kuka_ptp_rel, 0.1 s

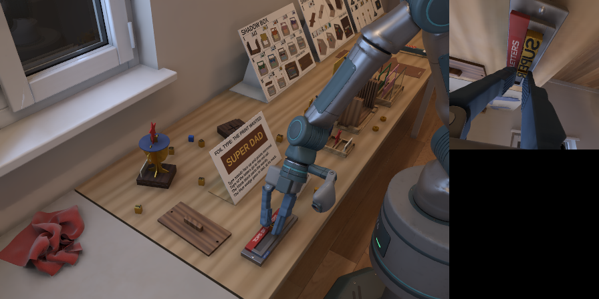R joints -8 21 132 76 29 -124, 473 184 42, 22 51 -83, -89 45 4, 15. Torso joints 34. Base. Camera 472 854 785, 15 -79 -60, -98 -18 -1

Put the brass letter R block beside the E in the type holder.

PTP_REL {A1 -0.01, A2 0.10, A3 0.03, A4 0.22, A5 0.08, A6 -0.20}
GRIP(29.6)
